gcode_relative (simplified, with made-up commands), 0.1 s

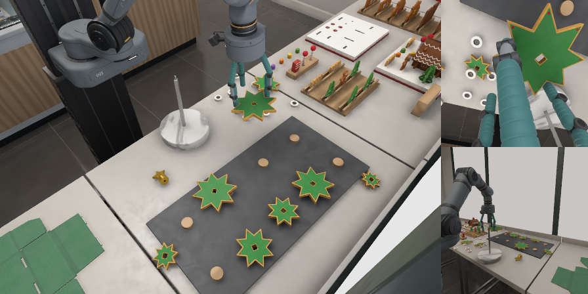R 601 223 148, 7 6 -100, 88 -48 4, 92. Base. Camera 1048 -294 725, -48 42 -77, 69 72 -3

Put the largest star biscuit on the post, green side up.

G91 G1 X-15.2 Y-10.5 Z15.9 A-0.3 B0.6 C-0.6 S89.0
